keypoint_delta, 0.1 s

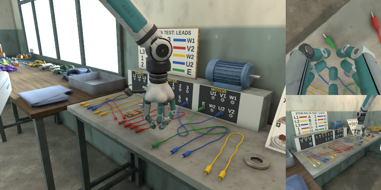R 48 316 661, 1 100 2, 75 -2 67, 28, tips 0 -22 146, 21 -7 147, 13 18 147, -13 18 147, -21 -7 147. Camera 403, 0 31 95, 100 1 0

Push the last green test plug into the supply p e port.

R498504499501499494499501496t500500500i500500500m500500500r501500499l500500500
